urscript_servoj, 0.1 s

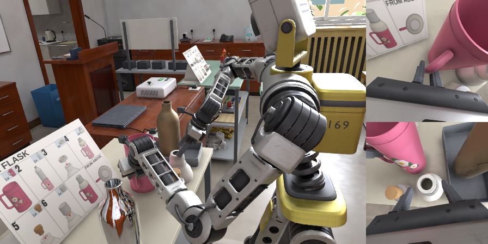R joints 78 55 -108 134 -150 69 85, 399 -162 913, 56 10 -82, 17 -99 0, 72. L joints 33 11 -38 92 -148 73 -2, 531 7 891, 44 -42 -79, -69 -72 0, 14. Torso joints 453. Base. Camera 126 748 1441, 25 -88 -40, -97 -25 -6
servoj([1.3680, 0.9618, -1.8817, 2.3422, -2.6262, 1.2032, 1.4851]) # right
rq_move(88) # right
servoj([0.5827, 0.1972, -0.6700, 1.6036, -2.5845, 1.2767, -0.0431]) # left
rq_move(224) # left
set_torso([0.453])
set_base([0.000, 0.000, 0.0000])

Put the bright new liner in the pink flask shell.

servoj([1.3494, 0.9341, -1.9014, 2.2807, -2.6496, 1.1588, 1.4926]) # right
servoj([0.5793, 0.1976, -0.6721, 1.6007, -2.5886, 1.2698, -0.0442]) # left
rq_move(254) # left
set_torso([0.456])
set_base([0.000, 0.000, -0.0001])
